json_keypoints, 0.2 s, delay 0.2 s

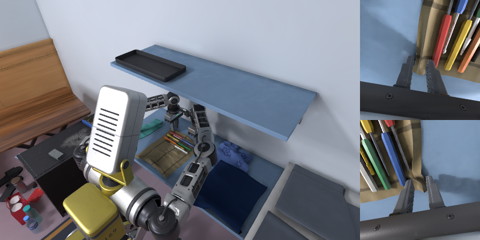R 556 20 30, -1 0 -100, 100 -1 -1, 23. L 562 193 31, 0 0 -100, -100 1 0, 23. Base. Camera -152 -477 873, 59 51 -63, 64 -76 -3
{"right": {"points": [556.3, 20.9, 150.4, 534.3, 20.6, 30.6, 576.9, 20.1, 30.3]}, "left": {"points": [561.6, 193.5, 150.7, 540.3, 193.3, 30.7, 583.1, 192.8, 30.7]}, "base": [0.0, 0.0, 0.000]}

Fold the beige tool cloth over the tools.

{"right": {"points": [556.1, 20.8, 135.1, 534.1, 20.5, 15.3, 576.7, 20.0, 15.0]}, "left": {"points": [561.6, 192.1, 135.1, 540.3, 191.9, 15.0, 583.1, 191.5, 15.1]}, "base": [-0.1, 0.0, 0.000]}
